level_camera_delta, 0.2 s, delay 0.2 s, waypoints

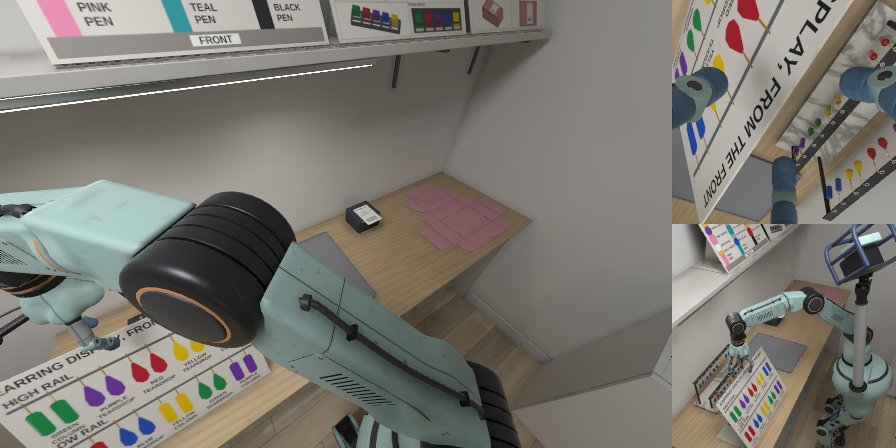R -434 443 182, 0 100 0, -52 0 86, 75, tips 0 -45 147, 39 23 147, -39 23 147. Base. Camera 739, 0 70 72, 100 0 0

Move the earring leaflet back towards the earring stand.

R552449495500501501501t500501500i500500500m500500500 B500500500
